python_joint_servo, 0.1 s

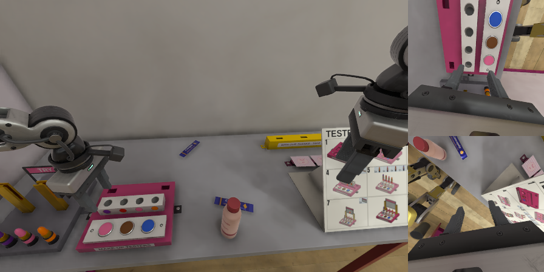R joints 89 77 -66 126 -76 108 -1, 320 -310 252, 0 0 -100, 79 -62 0, 56. L joints 112 51 -124 114 -83 69 136, 403 221 121, 1 -1 -100, -98 21 -1, 54. Torso joints 406. Base. Camera 126 -11 494, 79 -9 -60, -12 -99 0
right.servo_j([1.551, 1.350, -1.158, 2.200, -1.335, 1.889, -0.019])
right.gripper.move(0.056)
left.servo_j([1.960, 0.887, -2.158, 1.990, -1.457, 1.211, 2.376])
left.gripper.move(0.054)
torso.move(0.406)
base.move(0.000, 0.000, 0.000)

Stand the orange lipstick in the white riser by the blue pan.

right.servo_j([1.552, 1.350, -1.157, 2.200, -1.334, 1.890, -0.018])
left.servo_j([2.005, 1.073, -2.156, 2.049, -1.482, 1.303, 2.129])
